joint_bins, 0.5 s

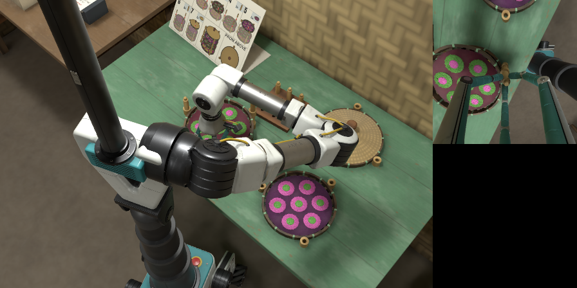R joints 57 40 -76 128 -115 98 113, 300 -75 147, 0 0 -100, -86 51 0, 15, tips 0 -11 199, 13 8 200, -13 8 200. Torso joints 458. Base. Camera -448 -456 1494, 48 24 -84, 38 -92 -5

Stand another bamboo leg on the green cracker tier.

135 127 135 133 140 137 133 52 128 116 128 137 133 128 119 133 128 128 128 128 128
